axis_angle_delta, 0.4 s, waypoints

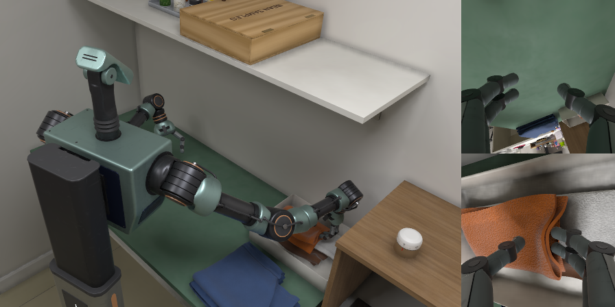R 548 -508 70, 8 32 -94, -30 -90 -33, 34, tips 0 -26 146, 12 25 147, -12 25 147. L 584 186 122, -11 -50 -86, 73 -62 27, 51, tips 0 34 145, 12 -33 147, -12 -34 147. Base. Camera -666 -780 1243, 71 39 -58, 51 -86 4

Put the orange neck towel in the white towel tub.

right position: 0.5 -0.1 0.1; rotation: -0.07 0.95 0.29 3.2; gripper: 3.4; thumb: 0.0 0.0 0.0; index: 0.0 0.0 0.0; middle: 0.0 0.0 0.0
left position: 0.0 0.0 0.0; rotation: -0.98 -0.17 -0.09 0.1; gripper: 5.1; thumb: 0.0 0.0 0.0; index: 0.0 0.0 0.0; middle: 0.0 0.0 0.0
base: 0.0 0.0 0.0
